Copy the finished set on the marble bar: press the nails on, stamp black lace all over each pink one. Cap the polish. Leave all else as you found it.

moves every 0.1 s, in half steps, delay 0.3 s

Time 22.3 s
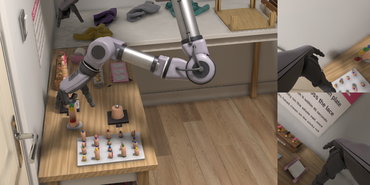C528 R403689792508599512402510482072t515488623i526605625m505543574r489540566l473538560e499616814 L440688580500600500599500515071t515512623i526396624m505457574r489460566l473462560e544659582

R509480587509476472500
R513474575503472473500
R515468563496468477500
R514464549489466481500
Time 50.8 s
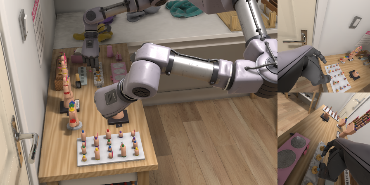C528 R439724731500599514500514401012t515529608i523568614m505543574r489540566l473537559e511646752 L479659534506569572599484507023t515480625i523427625m505457574r489460566l473462559e581632514

hold
hold
hold
R498502501498514501500t500497500i500502500
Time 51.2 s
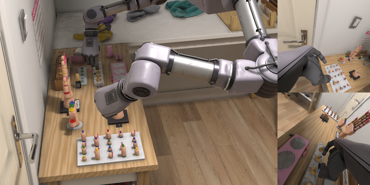C528 R439722730500599514500514401012t515529608i523567611m505543574r489540566l473537559e512645753 L479659534506569572599485507023t515480625i523427625m505457574r489460566l473462559e581632514

R496502505497532502500
R494502510496558500500
R492502514494580501500
R492502514493594504500
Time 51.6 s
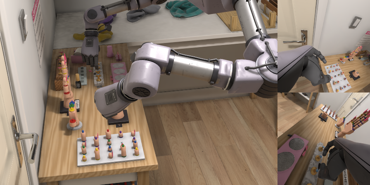C528 R439722730500599513493513401012t515527608i523566610m505543574r489540566l473537559e512645754 L479659533506569572599485507023t515480625i523427625m505457574r489460566l473462559e581632514

R492502514492596507500
R493502511493594508500
R493502511496592509500
R493502511496592509500
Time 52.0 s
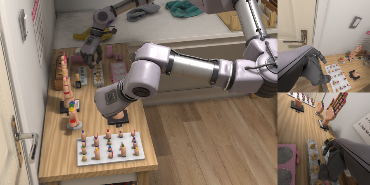C528 R437723733506600508439509421015t515526608i523567610m505543574r489540566l473537559e519639760 L479659534506569572599485507023t515480625i523427625m505457574r489460566l473462559e581632514

R492502509498590508500
R492502507500574507500
R494502506501550506500
R498500504500526504500
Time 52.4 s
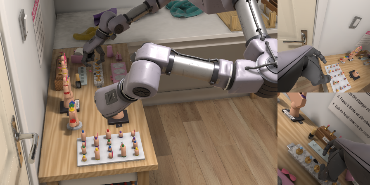C528 R436723736503600501403504476015t515526608i523567610m505543574r489540566l473537559e530642759 L479659534506569572599485507023t515480625i523427625m505457574r489460566l473462559e581632514

R499500503501510502500
hold
hold
hold
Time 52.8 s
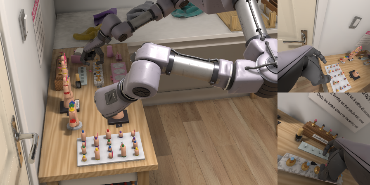C528 R435723736500600499400500508015t515526608i523567610m505543574r489540566l473537559e535649752 L479659534506569572599485507023t515480625i523427625m505457574r489460566l473462559e581632514

R503524489500498500500
R506546478500496500500
R506552478
R503542489
R501524497
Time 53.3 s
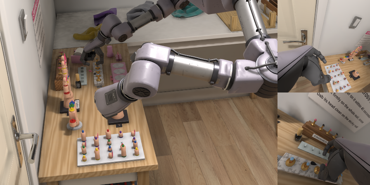C528 R435725736500600500400500508015t515526608i523567610m505543574r489540566l473537559e535651750 L479659534506569572599485507023t515480625i523427625m505457574r489460566l473462559e581632514

hold
hold
Rt501502501i500498500
Rt501505501i500495500
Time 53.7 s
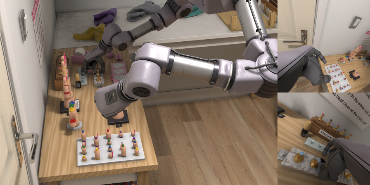C528 R436734733500600500400500507015t515526608i523567610m505543574r489540566l473537559e536657742 L479659534506569572599485507023t515480625i523427625m505457574r489460566l473462559e581632514

hold
Ri499495500
Rt500502500i500495500
Ri500495500
Rt500502500i500495500
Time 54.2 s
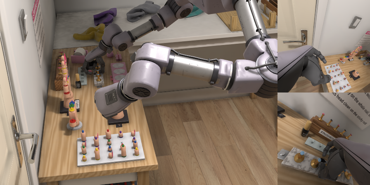C528 R436733733500600500400500507009t516529608i522563610m505543574r489540566l473537559e536657742 L479659534506569572599484507023t515480625i523427625m505457574r489460566l473462559e581632514

Rt500503500i500495500
Rt500504500i500495499
Rt500504500
Rt500500499i500498499
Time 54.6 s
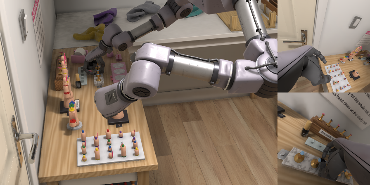C528 R436734733500600500400500507004t516531608i522557610m505543574r489540566l473537559e536657742 L479659534506569572599485507023t515480625i523427625m505457574r489460566l473462559e581632514

Rt501503498i500496497m500500499r500500499l500500499
Ri500495497m500500497r500500497l500500498
Rt500504499l500500497
Rm500500497r500500497
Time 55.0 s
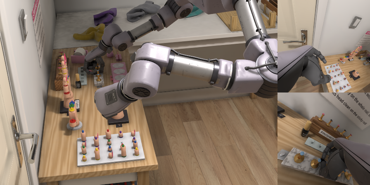C528 R435733733500600500400500507001t516533608i522555610m505543574r489540566l473537559e536657742 L479659534506569572599485507023t515480625i523427625m505457574r489460566l473462559e581632514

Ri500495498m500500497r500500497l500500498
Rm500500497r500501498l500501498
R501500502r500501498
R501488502
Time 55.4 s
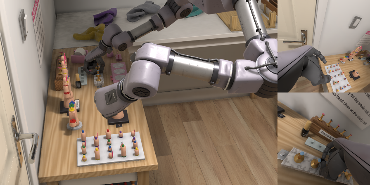C528 R435733733500600500400500507000t515534607i522554610m505543571r489540563l473537556e536657742 L479659534506569572599485507023t515480625i523427625m505457574r489460566l473462559e581632514

R503472498500504500500
R518446487500528504500
R534428476501556509500
R551424464503578512500
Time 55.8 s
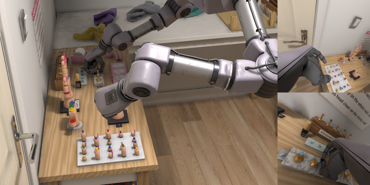C528 R436733733500600500400500507000t515534607i521554610m505543568r488541560l473538555e536657743 L479659533506569572599485507023t515480625i523427625m505457574r489460566l473462559e581632514

R560434456503588514500
R572464445504594516500t501504499i499495497m500501499
R583504439507594512500
R572546445509594508500
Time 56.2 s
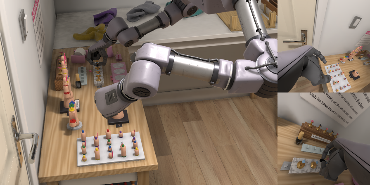C528 R442719729495600501409495540000t515534607i521554610m505543568r488541560l473538555e544657741 L479659534506569572599484507023t515480625i523427625m505457574r489460566l473462559e581632514

R553574456513596506500t502506498i500494496m500500499r500500499l500501499
R537582465515586505500t502507498i500493496m500500498r500501498l500501498
R529576470512572505500
R521558481508546502500t502507497m500500497r500501498l500501498
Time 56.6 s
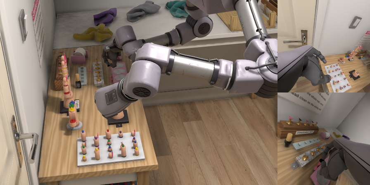C528 R458719719490599511455485588000t515534608i521553610m505544567r488541560l473538555e554669707 L479659533506569572599484507023t515480625i523427625m505457574r489460566l473462559e581632514

R509534492503518501500t502505498i500495497m500500498
R503518498t501502499i500498499m500500501r500499500l500500501
Rt500499500i500501500r500499501
R499502498499500498500
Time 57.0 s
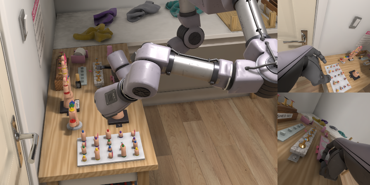C528 R464734713495597524505476597000t515534609i521553610m505544565r488542558l472539552e543673691 L479659533506569572599485507023t515480625i523427625m505457574r489460566l473462559e581632514

Rt500499500i500502500
Rt500498500i500503500m500500501r500500502l500499501
Rt500496500i501506500
Rt500493500i501511500m500499504r500499504l500499503
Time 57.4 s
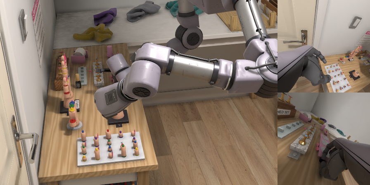C528 R465736713495597524507476597001t515533609i521554610m505544566r488542558l472539553e542673690 L479659534506569572599485507023t515480625i523427625m505457574r489460566l473462559e581632514

Rt500491500i501512500m500499505r500499505l500499504
Rt500494500m500500506r500499505l500499504
Rt500498500i500504500
Rm500500503r500500502l500500502
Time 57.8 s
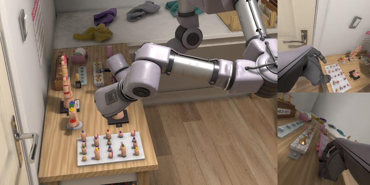C528 R465736713496597524507476597008t515529609i522560610m505544567r488541560l473538555e542673690 L479659534506569572599485507023t515480625i523427625m505457574r489460566l473462559e581632514

R501500502498502501500t500498500i500502500
R508498502493504500500t500494501i500505500m500500501
R515496503487506498500t500494501i500506500
R513496502489506497500t500496500
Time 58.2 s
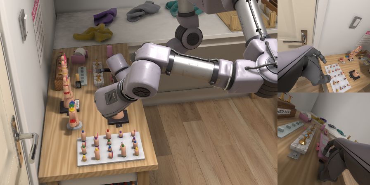C528 R465736713496597524507476597017t515524609i523568610m505544573r489540565l473538559e542673690 L479659534506569572599485507023t515480625i523427625m505457574r489460566l473462559e581632514

R505498501
R500498500500500500500
hold
hold
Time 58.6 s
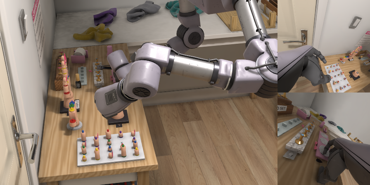C528 R467735713498598517510483598025t515519609i523574610m505544574r489540566l473538560e544673692 L479659534506569572599484507023t515480625i523427625m505457574r489460566l473462559e581632514

hold
R490504503
R483506507
R485504513
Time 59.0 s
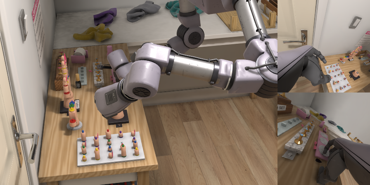C528 R467735713498598517510483598026t515518609i523574610m505544574r489540566l473538560e544673692 L479659534506569572599484507023t515480625i523427625m505457574r489460566l473462559e581632514

R494504513
R498502513
R498502513
R497502511
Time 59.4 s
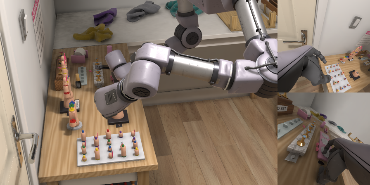C528 R465736714497598517510483598026t515518609i523574610m505544574r489540566l473538560e541673693 L478659534506569572599485507023t515480625i523427625m505457574r489460566l473462559e581632514

R498500508
R497500506t501500499
R499500505
R498498504
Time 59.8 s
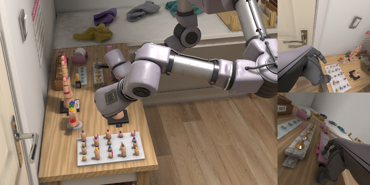C528 R464736717497598517510483598026t515518609i523574609m505544574r489540566l473538560e541673695 L479659534506569572599485507023t515480625i523427625m505457574r489460566l473462559e581632514

R499496503
R499496503t500500501
R499496503
R500496504
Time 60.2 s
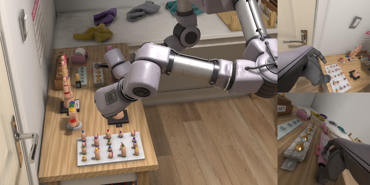C528 R463736718498598517510483598026t516518608i523574610m505544574r489540566l473538560e540673696 L479659534506569572599485507023t515480625i523427625m505457574r489460566l473462559e581632514

R500496504
R500498504
R500498504
R499498505
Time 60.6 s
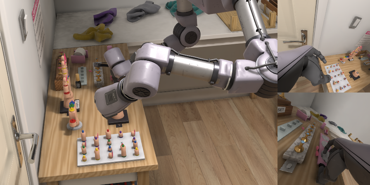C528 R463735719497598517510483598026t516518609i523574610m505544574r489540566l473538560e540673697 L479659534506569572599485507023t515480625i523427625m505457574r489460566l473462559e581632514

R499498505
R499498505
R500498504
R499498505
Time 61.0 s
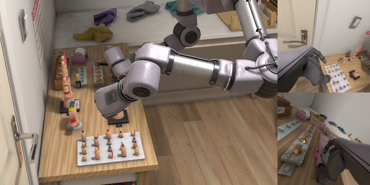C528 R463735720498598517510483598026t516518609i523574610m505544574r489540566l473538560e540673698 L479659534506569572599485507023t515480625i523427625m505457574r489460566l473462559e581632514

R501496506
R513494506
R526494506
R532502503
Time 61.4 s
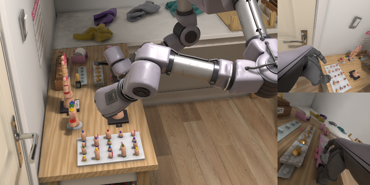C528 R463734721498598517510483598027t516517609i523574610m505544574r489540566l473538560e540673699 L479659533506569572599485507023t515480625i523427625m505457574r489460566l473462559e581632514

R527510503
R505510501
R486506499
R475506496
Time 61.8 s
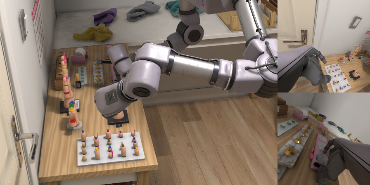C528 R467734722498598517510483598026t516518609i523574610m505544574r489540566l473538560e545672700 L479659534506569572599484507023t515480625i523427625m505457574r489460566l473462559e581632514

R472506495t500500501
R472508495
R474508494
R474508494t502498502
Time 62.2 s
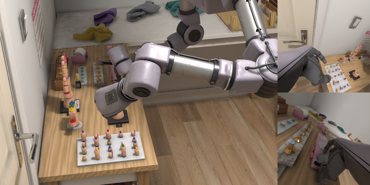C528 R466735722497598517510483598025t515519608i523574610m505544574r489540566l473538560e543672700 L479659534506569572599485507023t515480625i523427625m505457574r489460566l473462559e581632514

R477506497t502500502i500498500
R486490496500498500500t502503502i500495500
R498476497500496500500
R507478496496484498500t500504500i499495500
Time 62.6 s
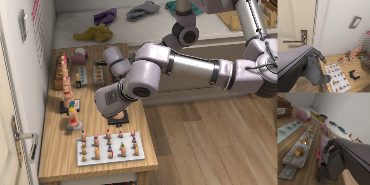C528 R461735720497599517510483598023t514521607i523574610m505544574r489540566l473538560e538673699 L479659534506569572599485507023t515480625i523427625m505457574r489460566l473462559e581632514

R513490495493470495500i500495500
R517498493490464494500t500502500i500495500
R518500492488462495500
R517500490486462496500t500502500
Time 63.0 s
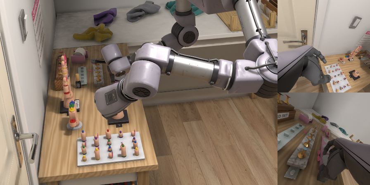C528 R460732719497599515505485599018t516523609i523569610m505544574r489540566l473538560e540673699 L479659534506569572599485507023t515480625i523427625m505457574r489460566l473462559e581632514

R518500492488462495500t500503500
R515500494491466496500t500499500i500499500
R512502493491472496500t500501499i500497499m500500499r500500499l500500499
R507502496495484499500t500500499i500501500m500500501r500500501l500499500
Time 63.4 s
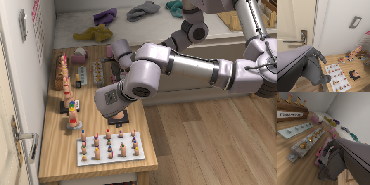C528 R464731717498600506477493597013t516526609i522564610m505544574r489540566l473538560e550671703 L479659533506569572599484507023t515480625i523427625m505457574r489460566l473462559e581632514

Rt500502500i500501500m500500501l500499500
Rm500500501r500500501l500500501
hold
Rm500500499
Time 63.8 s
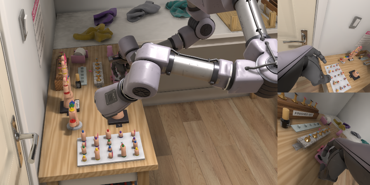C528 R466732716500600500458500591011t516527608i522563609m505544574r489540565l473538559e556668707 L479659534506569572599484507023t515480625i523427625m505457574r489460566l473462559e581632514

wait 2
R508488502
R516476504
R525472507
R525478507
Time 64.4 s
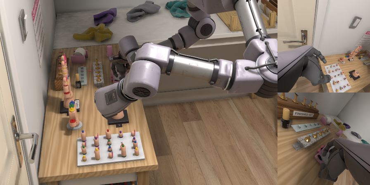C528 R466731716500600500458499591011t516528608i522564609m505544574r489540566l473538560e556668707 L479659534506569572599485507023t515480625i523427625m505457574r489460566l473462559e581632514

R516488504
R505496501
hold
hold
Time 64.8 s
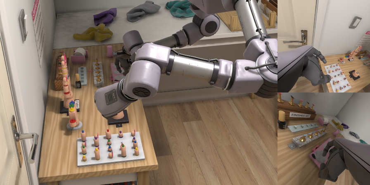C528 R471726717500600501458499591011t516528608i522564609m505544574r489540566l473538560e561666709 L479659534506569572599484507023t515480625i523427625m505457574r489460566l473462559e581632514

hold
R497500499500484500500t500498500i500503500
R493502500500466500500
R491502501499440498500i500502500
R487502501499418498500
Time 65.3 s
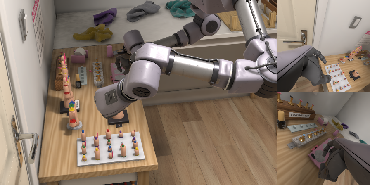C528 R471726717500600501458499591011t516528608i522564609m505544574r489540566l473538560e562666709 L479659534506569572599485507023t515480625i523427625m505457574r489460566l473462559e581632514

R484502500498406501500
R483502498498398501500
R480502498498398501500
R477502497498398501500
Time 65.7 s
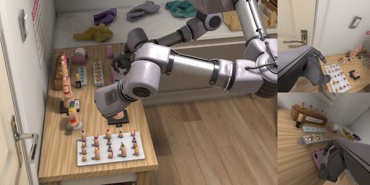C528 R469727717501600500426500567014t516527608i523567609m505544574r489540566l473538560e566662718 L479659533506569572599484507023t515480625i523427625m505457574r489460566l473462559e581632514

R476502498498398501500
R477502500498404501500
R479502500498406501500
R481500499498408501500
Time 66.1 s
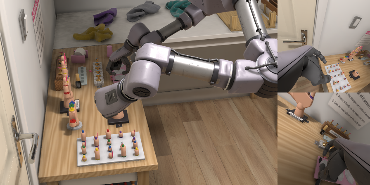C528 R465727717501600501400501499014t516526608i523567609m505544574r489540566l473538560e563652740 L479659533506569572599484507023t515480625i523427625m505457574r489460566l473462559e581632514

R483500498499412498500
R485502497499410498500
R485500497499420498500
R487498498497440499500
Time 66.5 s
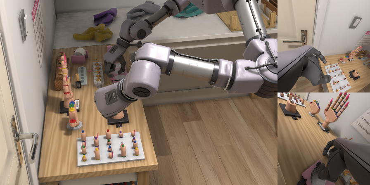C528 R461728717500600501423500436014t516526608i523567609m505544574r489540566l473538560e547642757 L479659534506569572599484507023t515480625i523427625m505457574r489460566l473462559e581632514

R494498497497464499500
R499498498499484498500
R500500500
hold
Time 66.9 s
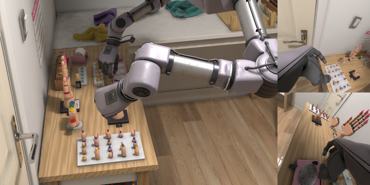C528 R458728716499600501468500405014t516526608i523567609m505544574r489540566l473538560e531640760 L479659534506569572599485507023t515480625i523427625m505457574r489460566l473462559e581632514

hold
hold
R513514502
R523530503
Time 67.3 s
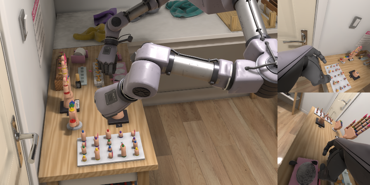C528 R458728716500600500475500403014t516526608i523567609m505544574r489540566l473538560e529641760 L479659534506569572599485507023t515480625i523427625m505457574r489460566l473462559e581632514

R520536502500502500500
R507530500
R500518500
hold
